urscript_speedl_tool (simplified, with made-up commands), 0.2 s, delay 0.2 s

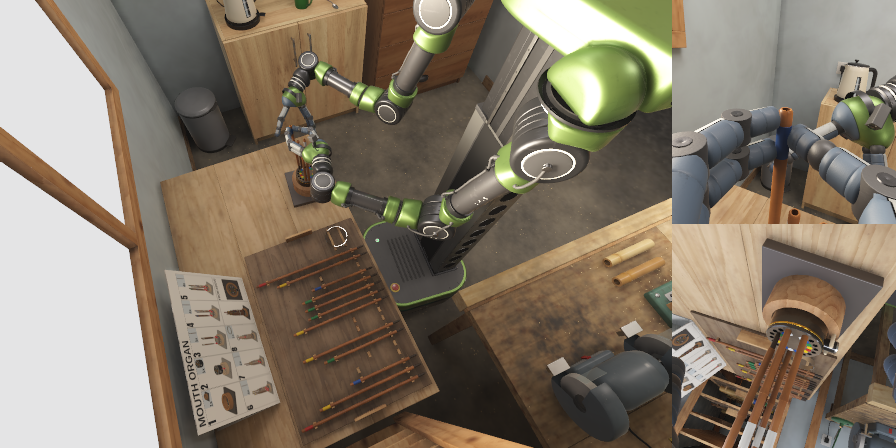R -154 975 872, 1 73 -68, 82 39 43, 126, tips 0 -75 146, 12 74 147, -12 74 147. L -142 845 755, -68 -2 74, 74 -1 68, 4, tips 0 10 145, 12 -10 146, -12 -11 146. Base. Camera 1911, 0 90 45, 100 0 0

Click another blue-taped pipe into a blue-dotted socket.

right: speedl(in_tool([0.000, 0.000, 0.000, 0.00, 0.00, 0.00]), a=5)
right: rq_move(0)
right: set_thumb([0.000, 0.000, 0.000])
right: set_index([0.000, 0.000, 0.000])
right: set_middle([0.000, 0.000, 0.000])
left: speedl(in_tool([-0.014, -0.003, 0.001, 0.00, 0.00, 0.00]), a=5)
left: rq_move(255)
left: set_thumb([0.000, 0.000, 0.000])
left: set_index([0.000, 0.000, 0.000])
left: set_middle([0.000, 0.000, 0.000])
set_base([0.000, 0.000, 0.00])
